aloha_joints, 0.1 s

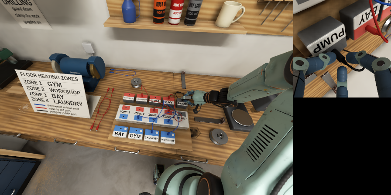R joints 18 25 127 86 41 -138, 470 14 102, 44 53 -73, 56 48 68, 19, tips 0 -20 146, 15 7 146, -14 8 146. Torso joints 313. Base. Camera 41 219 675, 57 7 -82, 13 -99 0
[0.311, 0.437, 2.217, 1.497, 0.716, -2.404, 0.13, 0.000, -0.020, 0.146, 0.015, 0.007, 0.146, -0.014, 0.008, 0.146, 0.313, 0.000, 0.000, 0.000]

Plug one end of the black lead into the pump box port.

[0.310, 0.437, 2.217, 1.496, 0.715, -2.403, 0.20, 0.000, -0.021, 0.147, 0.019, 0.012, 0.147, -0.019, 0.011, 0.148, 0.313, 0.000, 0.000, 0.000]
